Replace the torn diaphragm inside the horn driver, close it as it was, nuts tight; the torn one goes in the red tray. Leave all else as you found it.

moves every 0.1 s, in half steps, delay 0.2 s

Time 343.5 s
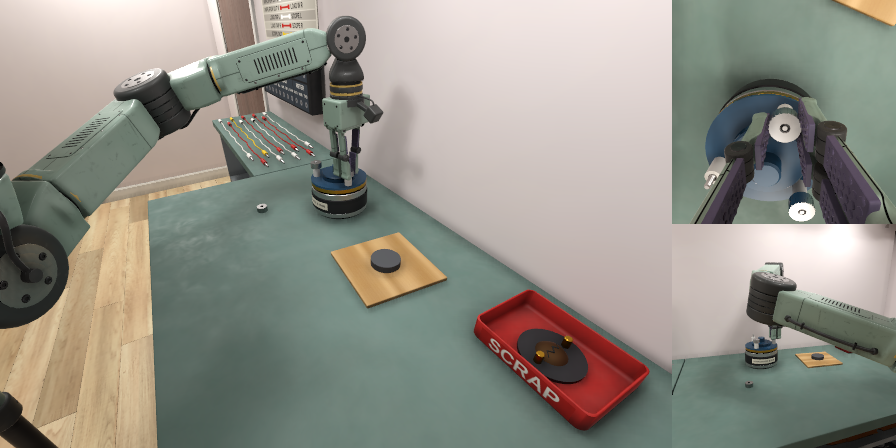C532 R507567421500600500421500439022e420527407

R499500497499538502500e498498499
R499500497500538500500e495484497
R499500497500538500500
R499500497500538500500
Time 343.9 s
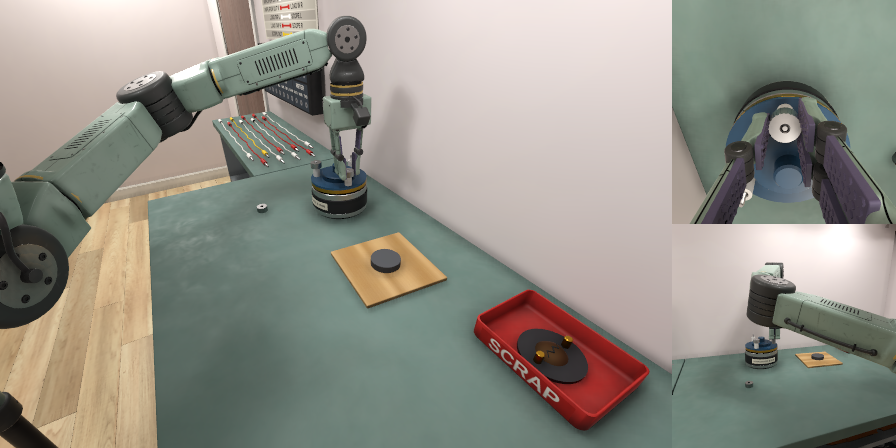C532 R507567421500600501405500469022e420528407

R499500497499540502500
R499500497499538502500
R498500499497538501500
R498500499498538499500
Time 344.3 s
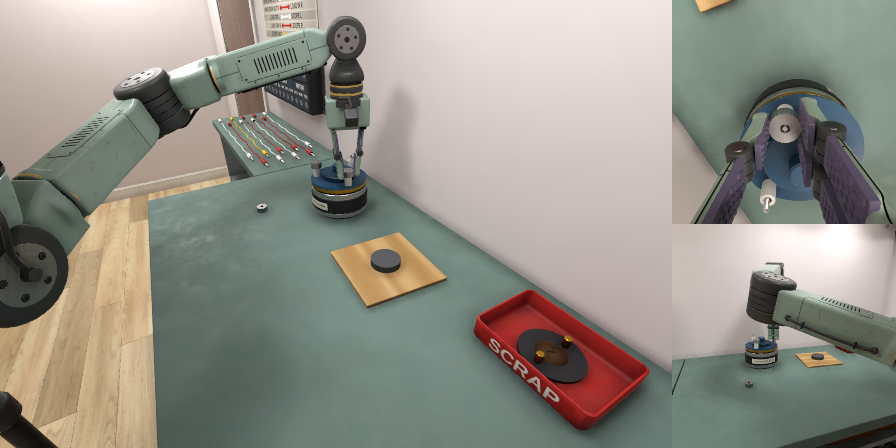C532 R507567420500600501400500495022e420527407

R500500500500490500500
hold
hold
hold
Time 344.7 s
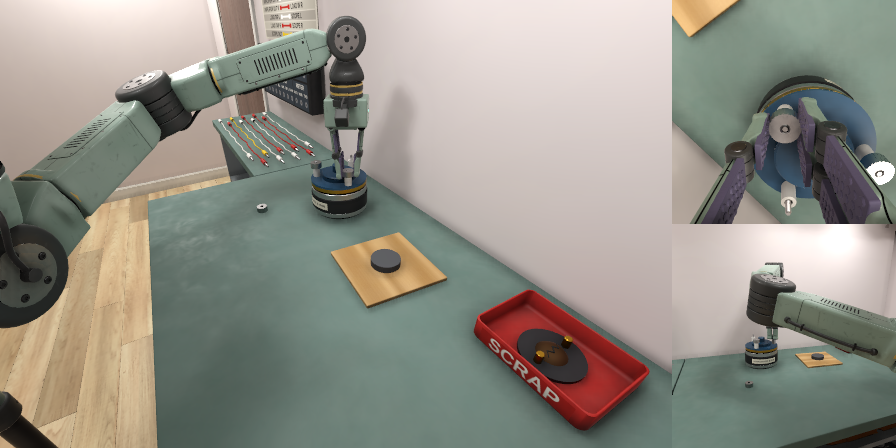C532 R507567420500600500400500510022e420528407

hold
R500500500502500501511
hold
hold
hold
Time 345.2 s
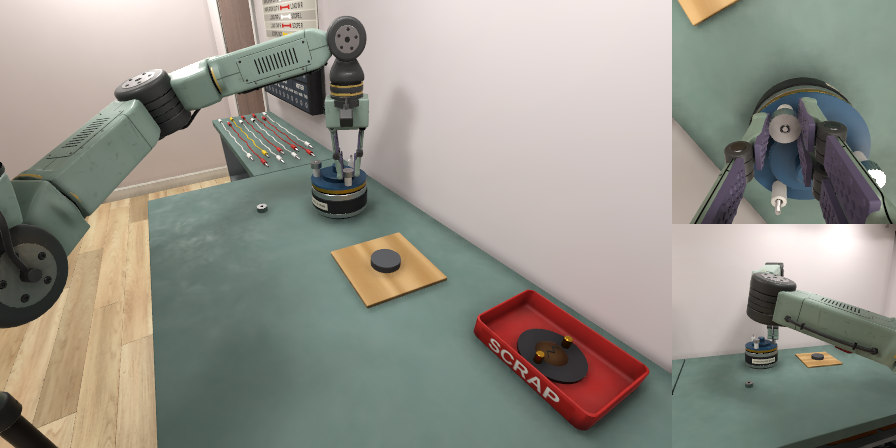C532 R507567420500600501400500505025e420527407

R500492500
R498472499
R492456502500494500500
R471458505498476499500
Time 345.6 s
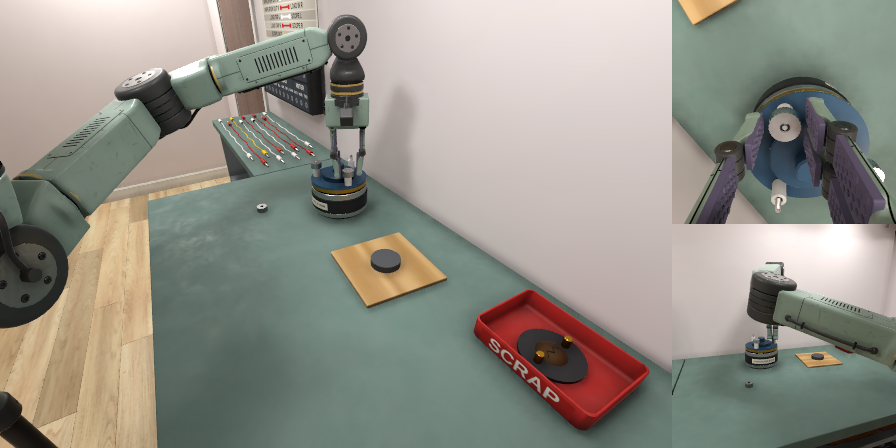C532 R507566420500600501400500505034e420527407

R447472511498454499503
R422486516500430500500
R411496515500412500500
R410500517500402500500
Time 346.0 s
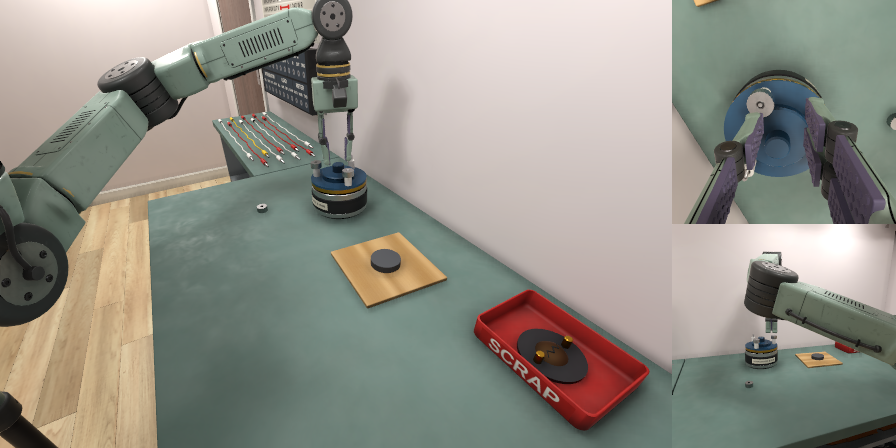C532 R501559422500600500401500487034e415523406

R412500516500398500500
R415500516498398499500
R415504516498398499500
R420512516499400502500
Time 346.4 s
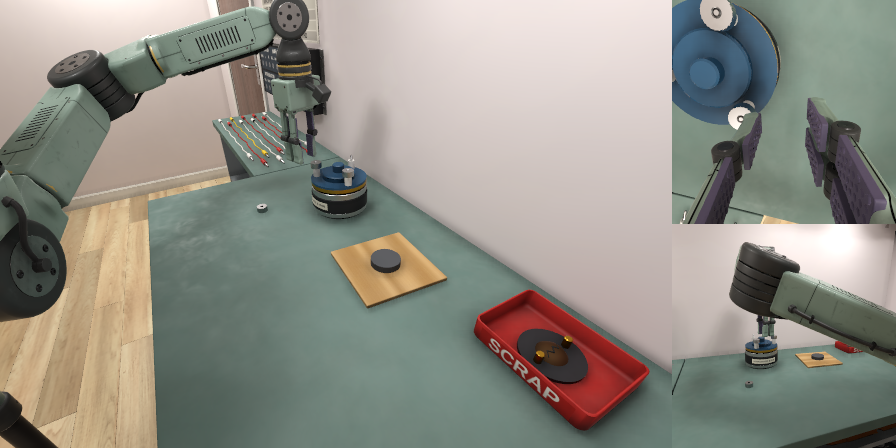C532 R482558425500600501431501428037e397519405

R420526516499398502500
R426542514500402500500
R429560513500404500500e435522486
R445582511500414500500e446542495
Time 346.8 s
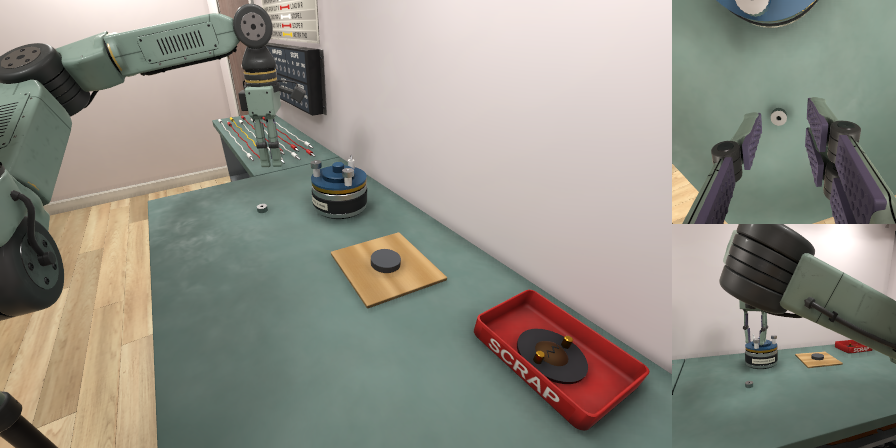C532 R463562429500600501508501400037e380516400

R464590507498436499500
R482574502500464500500
R494546501
R500524500
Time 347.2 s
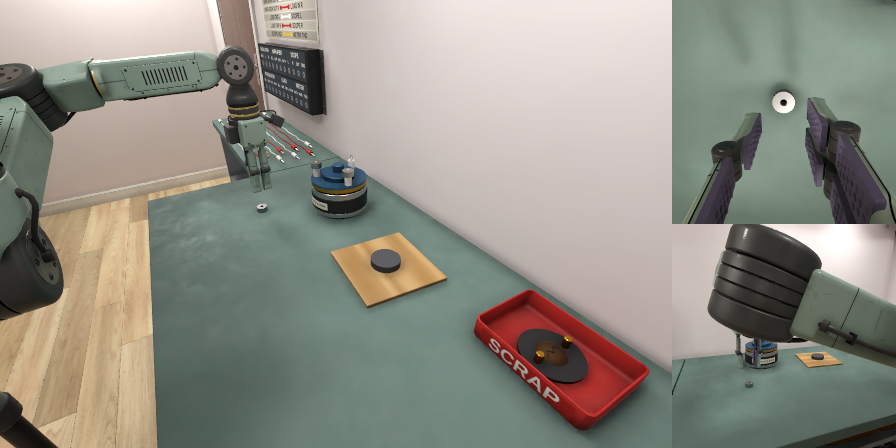C532 R453577431500600500556500417037e368522398

hold
hold
hold
hold
R500512500
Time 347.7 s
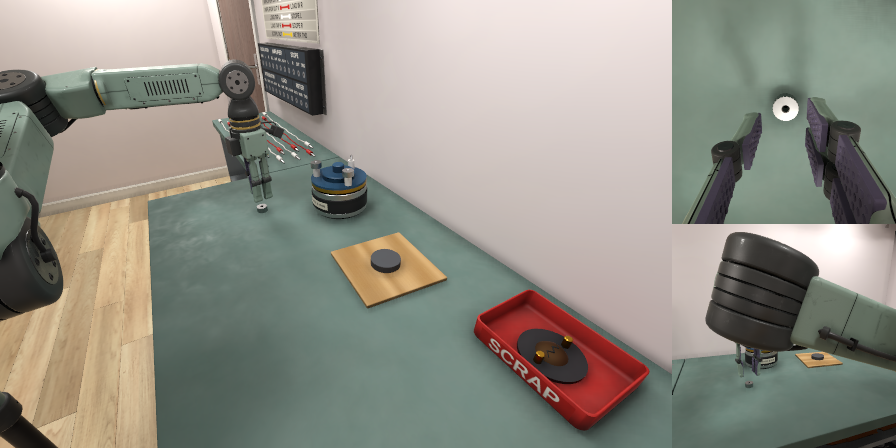C532 R452583431500600501561501420037e367524399

R500526500
R501536498
R501534498
R500532500
R500526500
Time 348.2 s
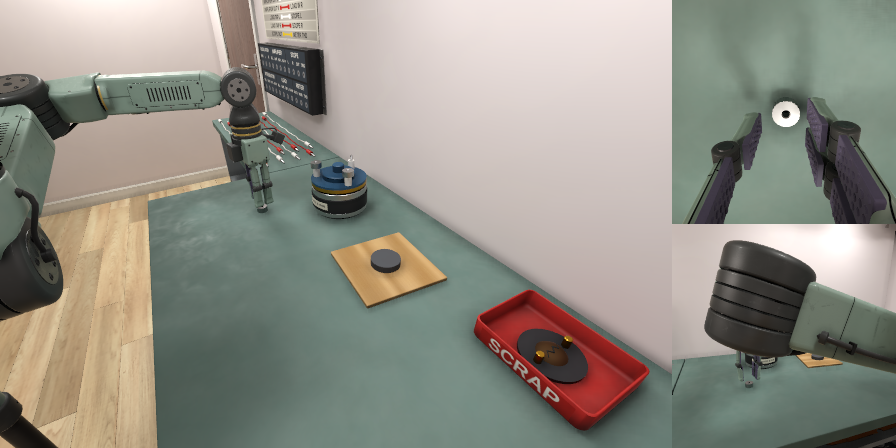C532 R452588431500600501560501420037e367526399

R500516500
hold
R500500500
R500500500500500500481
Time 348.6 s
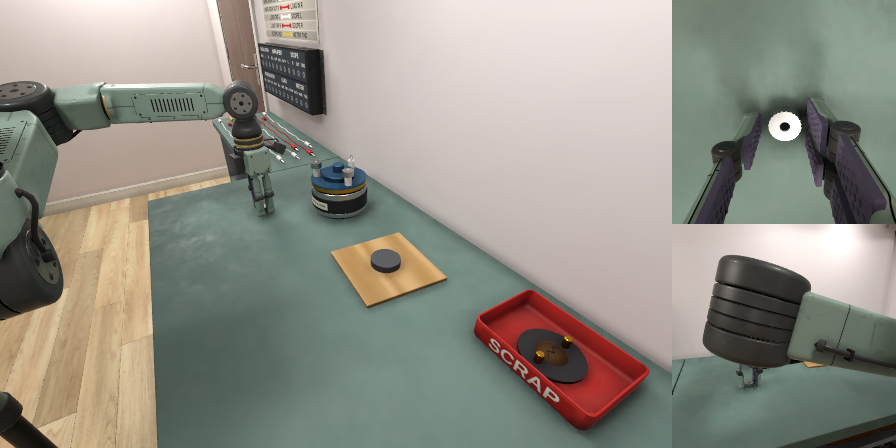C532 R452593431500600501560501420037e367529400

hold
hold
hold
hold
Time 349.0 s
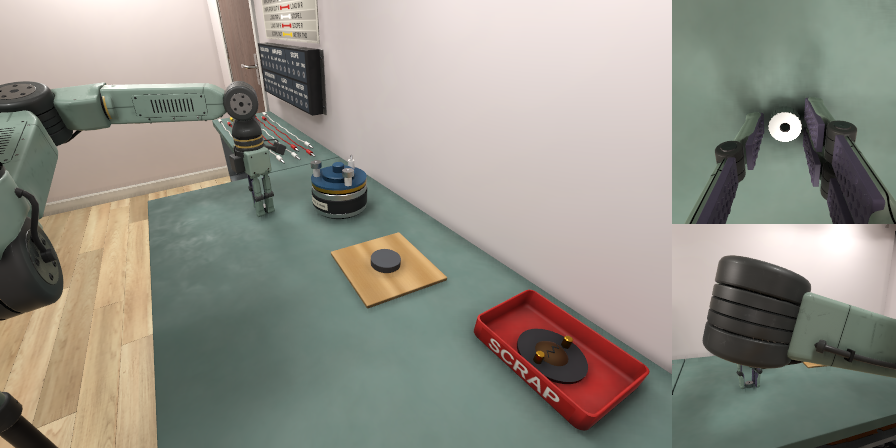C532 R452593431500600501560501420029e367529400

hold
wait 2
R500476500
R502448501
R504420501
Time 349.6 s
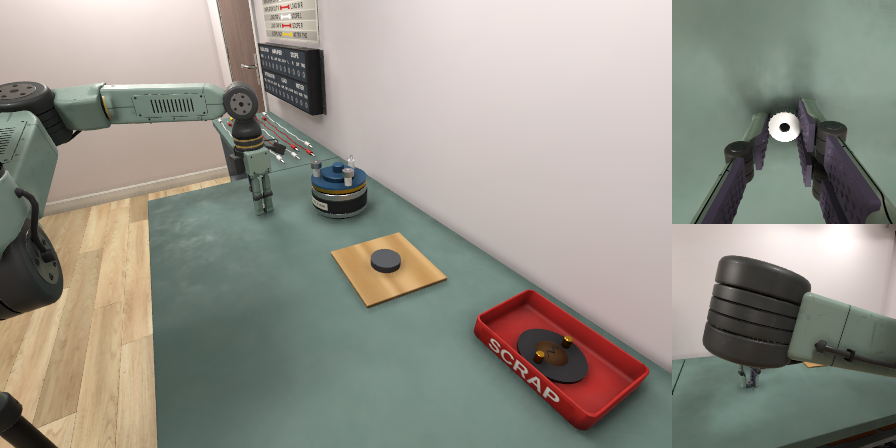C532 R452593431500600501560501420023e367529400

R509406501498496499500
R521400504500478500500
R538402508500456500500e547454502
R557420511500432500500e564476516
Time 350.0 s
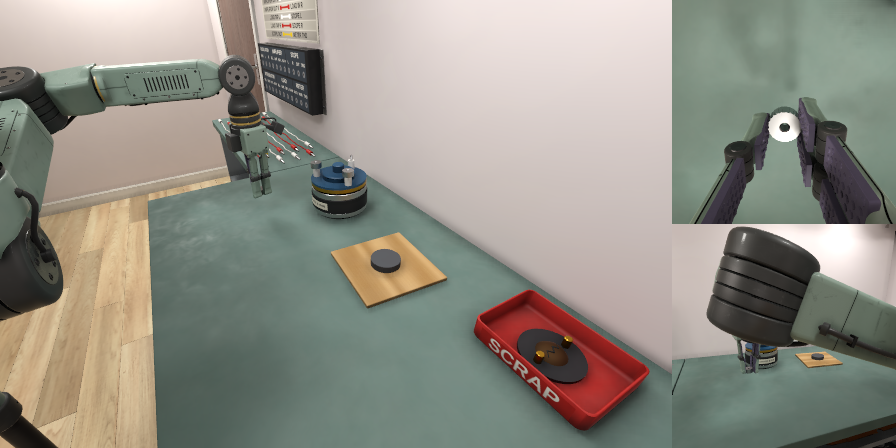C532 R453578431500600501561500421023e368522398

R571440516500414500500e578476516
R577460518500404500500e584484518
R580474517500404500500e583494516
R577490518500406500500e579494511
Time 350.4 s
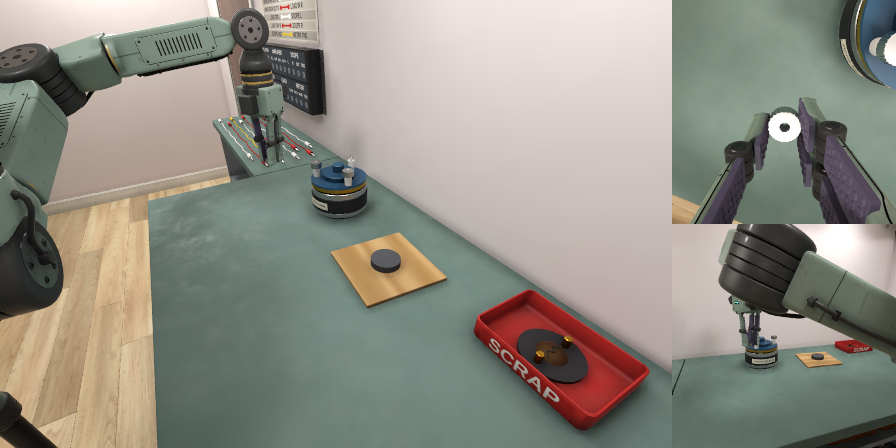C532 R464561433500600500590500456023e381515400

R577496518503406499500e582486504
R580498517503402499500
R582500518501404498500
R585502520501404498500
